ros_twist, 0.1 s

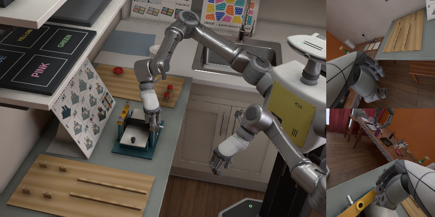R 575 -323 142, 0 -2 -100, 31 95 -1, 25, tips 15 31 134, 26 72 135, 7 72 135, -11 43 72. L 526 57 183, 0 -1 -100, -100 2 0, 30, tips 15 -28 134, 25 -74 135, 7 -73 135, -11 -74 131. Base. Camera 1345 787 1235, -48 -64 -60, -83 56 6

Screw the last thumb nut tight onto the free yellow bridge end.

right_twist: {linear: {x: 0.002, y: 0.008, z: 0.004}, angular: {x: -0.05, y: 0.01, z: 0.83}}
right_gripper: {position: 0.022}
right_thumb: {thumb_x: -0.007, thumb_y: -0.012, thumb_z: 0.000}
right_index: {index_x: -0.009, index_y: 0.016, index_z: 0.001}
right_middle: {middle_x: 0.005, middle_y: 0.017, middle_z: 0.002}
right_ring: {ring_x: 0.000, ring_y: 0.000, ring_z: 0.000}
left_twist: {linear: {x: 0.000, y: 0.000, z: 0.000}, angular: {x: 0.00, y: 0.00, z: 0.00}}
left_gripper: {position: 0.029}
left_thumb: {thumb_x: 0.000, thumb_y: 0.000, thumb_z: 0.000}
left_index: {index_x: 0.000, index_y: 0.000, index_z: 0.000}
left_middle: {middle_x: 0.000, middle_y: 0.000, middle_z: 0.000}
left_ring: {ring_x: 0.000, ring_y: 0.000, ring_z: 0.000}
cmd_vel: {linear: {x: 0.000, y: 0.000}, angular: {z: 0.00}}
